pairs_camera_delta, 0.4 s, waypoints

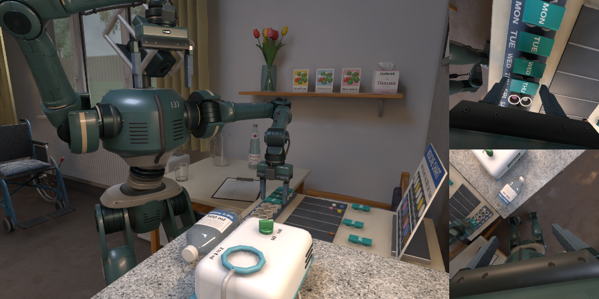R -138 -155 676, 0 97 23, -83 13 -54, 110. L 167 164 992, 1 98 22, 86 10 -49, 66. Base. Camera 1287, 0 -97 -23

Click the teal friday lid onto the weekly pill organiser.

R: position x=+0 y=+1 z=+0 | L: position x=+5 y=-11 z=-4 rotation rx=+0.1 ry=+0.0 rz=+0.1 | base forward=+0 left=+0 turn_left=+0.0
